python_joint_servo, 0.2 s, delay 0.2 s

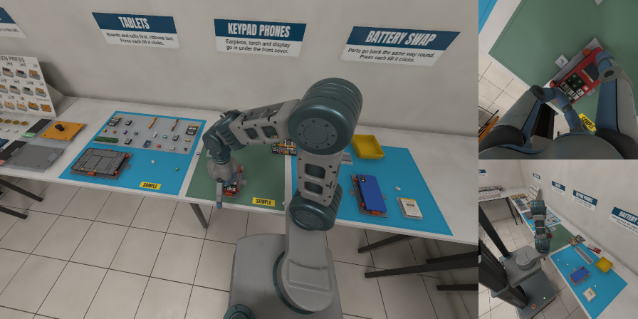R joints 4 -68 8 126 0 46 157, 356 266 62, 0 0 -100, -5 -100 0, 0, tips 0 -6 158, 97 0 156, 0 9 158, -98 0 156. Torso joints 581. Base. Camera 13 171 693, 59 6 -81, 11 -99 0
arm.servo_j([0.066, -1.193, 0.146, 2.191, -0.006, 0.802, 2.748])
arm.gripper.move(0.000)
arm.move_thumb(0.000, -0.006, 0.158)
arm.move_index(0.097, 0.000, 0.156)
arm.move_middle(0.000, 0.009, 0.158)
arm.move_ring(-0.098, 0.000, 0.156)
torso.move(0.581)
base.move(0.000, 0.000, 0.000)

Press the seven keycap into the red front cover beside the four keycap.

arm.servo_j([0.065, -1.191, 0.169, 2.201, -0.006, 0.769, 2.746])
arm.move_thumb(0.000, 0.015, 0.144)
arm.move_middle(0.000, -0.022, 0.136)
arm.move_ring(-0.097, 0.000, 0.156)
